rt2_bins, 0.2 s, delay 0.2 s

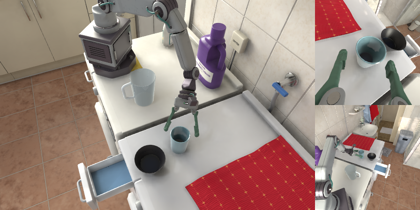R 467 -329 971, 11 -76 -64, -99 -15 1, 100. Camera 546 -788 1687, -22 59 -78, 94 35 0

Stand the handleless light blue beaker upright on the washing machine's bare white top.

0 126 138 143 128 128 128 0
